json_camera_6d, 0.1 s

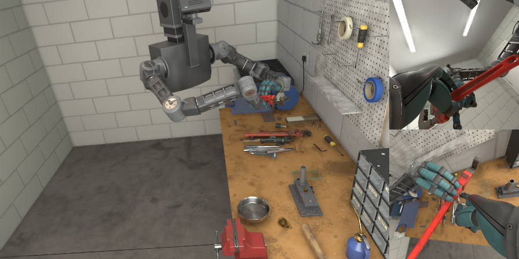R 281 -141 1539, -26 8 96, 86 47 19, 0, tips 26 83 87, 30 144 97, 5 41 64, -10 38 58. L 344 -172 1514, -52 77 -37, 37 60 71, 27, tips 15 -23 125, 21 -65 125, 4 -66 124, -13 -67 121. Camera 1061, -11 -87 -48
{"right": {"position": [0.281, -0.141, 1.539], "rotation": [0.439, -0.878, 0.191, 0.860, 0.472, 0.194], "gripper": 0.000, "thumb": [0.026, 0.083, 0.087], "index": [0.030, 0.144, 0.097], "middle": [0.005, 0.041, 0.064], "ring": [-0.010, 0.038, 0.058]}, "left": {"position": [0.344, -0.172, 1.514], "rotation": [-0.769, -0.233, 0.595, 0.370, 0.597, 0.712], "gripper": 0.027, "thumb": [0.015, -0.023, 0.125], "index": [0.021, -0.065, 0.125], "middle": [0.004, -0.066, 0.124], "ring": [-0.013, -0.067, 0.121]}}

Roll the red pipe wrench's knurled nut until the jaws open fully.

{"right": {"position": [0.264, -0.154, 1.511], "rotation": [0.436, -0.879, 0.194, 0.861, 0.470, 0.194], "gripper": 0.000, "thumb": [0.027, 0.083, 0.087], "index": [0.027, 0.144, 0.097], "middle": [0.005, 0.040, 0.064], "ring": [-0.010, 0.038, 0.059]}, "left": {"position": [0.345, -0.174, 1.512], "rotation": [-0.769, -0.232, 0.596, 0.371, 0.597, 0.711], "gripper": 0.013, "thumb": [0.018, -0.069, 0.103], "index": [0.020, -0.046, 0.117], "middle": [0.005, -0.057, 0.121], "ring": [-0.012, -0.061, 0.120]}}
